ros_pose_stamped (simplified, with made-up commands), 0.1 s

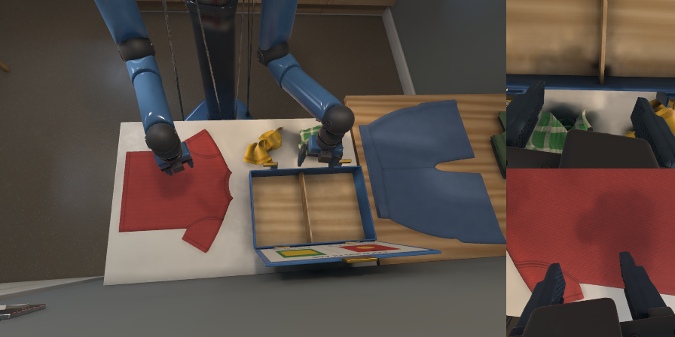R 444 -35 131, 0 0 -100, 50 -87 0, 60. L 384 411 156, 18 3 -98, 0 -100 -3, 94. Base. Camera 695 173 947, -32 4 -95, -10 99 7
right_pose: {position: {x: 0.4438, y: -0.0346, z: 0.1314}, orientation: {x: 0.966, y: 0.258, z: -0.001, w: 0.000}}
right_gripper: {position: 0.0600}
left_pose: {position: {x: 0.3843, y: 0.4106, z: 0.1555}, orientation: {x: -0.996, y: 0.000, z: -0.091, w: 0.015}}
left_gripper: {position: 0.0940}
base: {forward: 0.0000, left: 0.0000, turn_left: 0.000}

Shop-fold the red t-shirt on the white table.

right_pose: {position: {x: 0.4402, y: -0.0532, z: 0.1352}, orientation: {x: 0.947, y: 0.321, z: -0.001, w: 0.000}}
left_pose: {position: {x: 0.3843, y: 0.4074, z: 0.1661}, orientation: {x: -0.993, y: 0.000, z: -0.114, w: 0.019}}
